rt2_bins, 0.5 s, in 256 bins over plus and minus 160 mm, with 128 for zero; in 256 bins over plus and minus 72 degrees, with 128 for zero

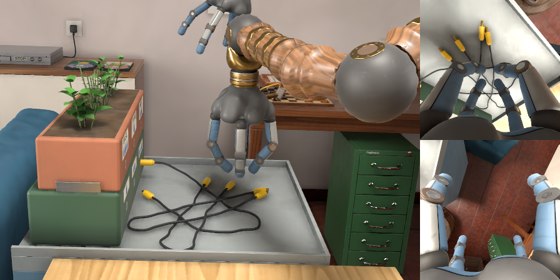R 713 -341 289, 32 -5 -95, -22 -98 -2, 195, tips 0 -110 179, 109 0 179, 0 109 179, -109 0 179. L 580 159 99, -1 -3 -100, -100 -5 1, 33, tips 0 27 179, 26 0 179, 0 -26 179, -26 0 179. Camera 495 1308 510, 13 -95 -30, -99 -14 3

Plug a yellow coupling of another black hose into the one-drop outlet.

0 128 128 128 128 128 128 0 128 128 128 128 128 128 128 128 128 128 128 128 142 89 128 125 126 62 211 128 128 128 128 128 128 128 128 128 128 128 128
